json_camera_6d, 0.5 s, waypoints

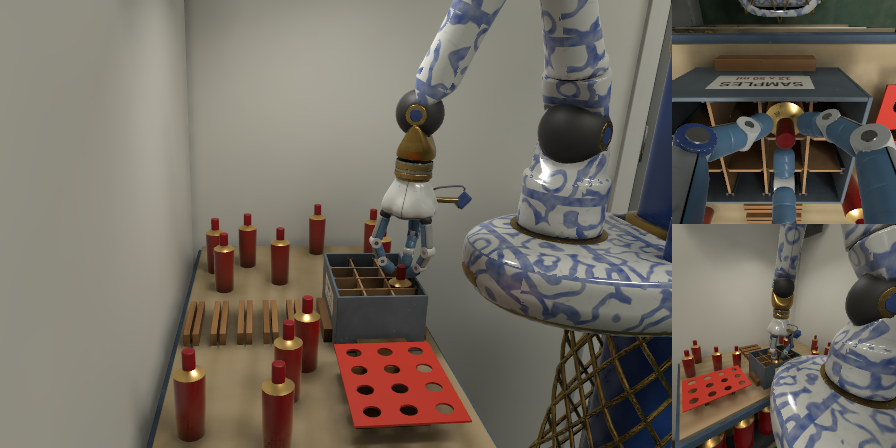R 112 69 956, -7 95 30, -38 26 -89, 24, tips 0 -19 146, 17 10 146, -18 11 146. Base. Camera 485, 4 -95 -31
{"arm": {"position": [0.112, 0.069, 0.956], "rotation": [0.922, 0.176, -0.344, -0.380, 0.256, -0.889], "gripper": 0.024, "thumb": [0.000, -0.019, 0.146], "index": [0.017, 0.010, 0.146], "middle": [-0.018, 0.011, 0.146]}, "base": [0.000, 0.000, 0.000]}

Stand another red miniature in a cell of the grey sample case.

{"arm": {"position": [0.109, 0.020, 1.011], "rotation": [0.923, 0.171, -0.344, -0.380, 0.263, -0.887], "gripper": 0.028, "thumb": [0.000, -0.022, 0.146], "index": [0.019, 0.011, 0.146], "middle": [-0.019, 0.012, 0.146]}, "base": [0.000, 0.000, 0.000]}
